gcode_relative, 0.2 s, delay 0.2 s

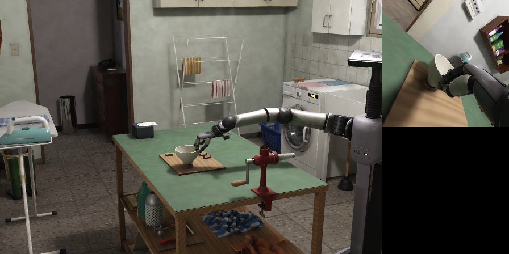R 652 -553 94, 23 -18 -96, 75 -59 29, 0, tips 12 36 103, 19 45 105, 5 45 105, -8 34 52. Base. Camera 1986 1110 784, -59 -77 -26, -79 61 -1

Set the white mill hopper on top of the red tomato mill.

G91 G1 X0.5 Y8.6 Z20.5 A0.1 B0.1 C0.5 S0.0
M100 (ring) 0.0 0.0 -2.2
